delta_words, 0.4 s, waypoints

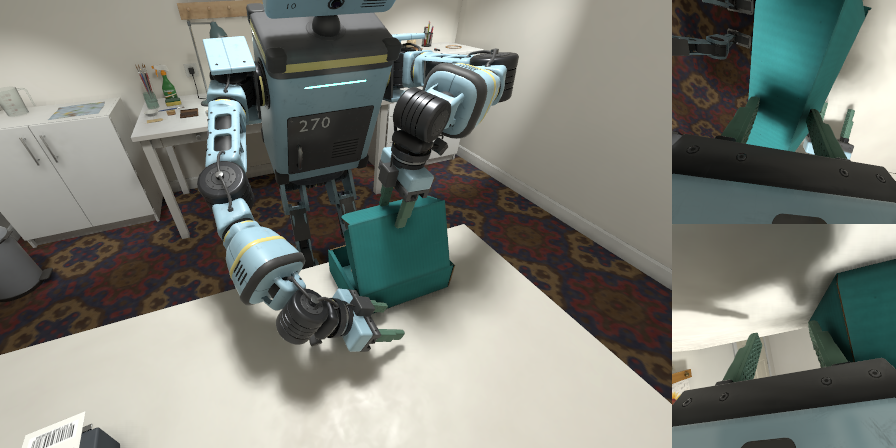R 96 555 381, 79 53 31, -37 0 93, 60. L 109 381 528, -13 99 8, 36 12 -93, 60. Base. Camera 1391, -2 62 79, 100 2 0

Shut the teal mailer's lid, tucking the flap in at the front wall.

R right 0 L left 11 down 43 away 26 tipnear 7 ccw 1 tipright 3 B500500500
